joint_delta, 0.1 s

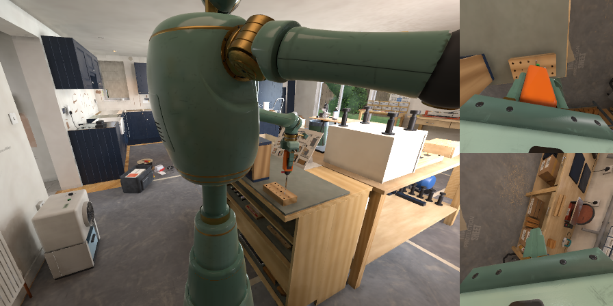R joints 53 71 -42 81 73 -97 -2, 490 -640 1329, 35 -50 -79, 47 -64 61, 0. L joints 53 16 -78 76 85 -98 68, 438 66 1063, 1 0 -100, -35 -94 0, 42. Torso joints 624. Base. Camera -235 -637 1431, 41 85 -32, 90 -43 -1

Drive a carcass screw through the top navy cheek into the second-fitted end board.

R501499500499500499500500 L497499500494497505494490
